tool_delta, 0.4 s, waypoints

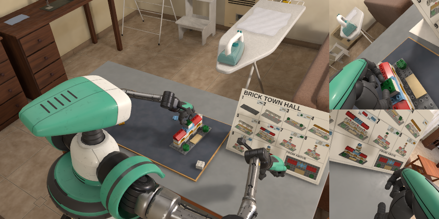R 334 1047 807, 0 100 1, 88 0 48, 19, tips 17 23 106, 17 70 108, 6 43 74, -10 40 66, -21 39 60. L 27 1039 1142, 1 100 0, -65 1 -76, 7, tips 18 -31 108, 17 -64 110, 6 -44 75, -9 -40 66, -21 -39 59. Base. Camera 1148, -5 64 77, 100 8 0

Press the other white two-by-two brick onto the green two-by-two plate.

R501499499499499500501t500499500i500501500m500500500r500500500l500500500 L544532496500499491521t498515499i499486498m501500500r500500500l499500500 B500500500
